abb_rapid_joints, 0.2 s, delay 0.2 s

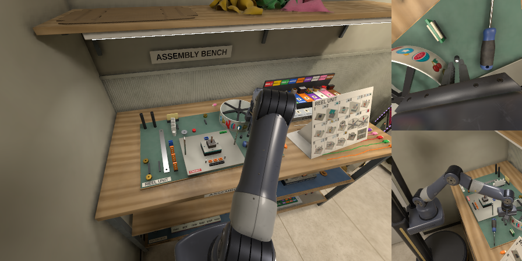R joints 32 59 51 0 70 72, 571 -322 63, 0 0 -100, -97 25 0, 13. Torso joints 519. Base. Camera 21 132 688, 69 -18 -70, -25 -97 0
MoveAbsJ [32.3,58.9,50.7,0.1,70.2,72.3], vmax, fine, tool0;
g_MoveTo 12.8;
Set_torso [518.9];
Set_base [0.0,0.0,0.0];

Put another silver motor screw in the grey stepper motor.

MoveAbsJ [32.2,59.7,51.3,0.1,68.8,72.4], vmax, fine, tool0;
Set_base [0.0,-0.1,0.0];
